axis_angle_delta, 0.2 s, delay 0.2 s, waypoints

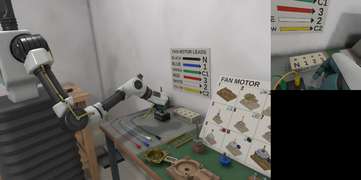R 520 -395 89, 43 23 -87, 62 -78 10, 8, tips 16 30 125, 15 63 125, 7 44 69, -10 42 62, -22 41 56. Base. Camera -238 -1082 480, 62 74 -26, 74 -66 -12

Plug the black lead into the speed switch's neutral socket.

position: -4.1 -2.3 0.5; rotation: -0.85 0.41 0.31 17.5; gripper: 0.9; thumb: -0.1 0.0 0.0; index: -0.1 0.1 0.0; middle: 0.0 0.0 0.3; ring: 0.0 0.0 0.2; little: 0.0 0.0 0.2
base: 0.0 0.1 0.0
